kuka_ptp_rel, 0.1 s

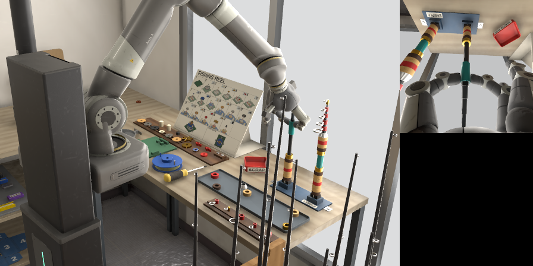R joints 19 27 -5 106 -142 -24 52, 685 -214 251, 50 -4 -86, 9 100 0, 15, tips 0 -22 158, 30 95 176, 0 16 160, -30 94 176. Torso joints 795. Base. Camera -603 -1043 856, 65 65 -39, 71 -70 1

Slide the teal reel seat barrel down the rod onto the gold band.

PTP_REL {A1 1.50, A2 1.67, A3 1.85, A4 0.20, A5 0.50, A6 2.30, A7 -2.27}
GRIP(0.7)
SET_torso({t1 -1.0})
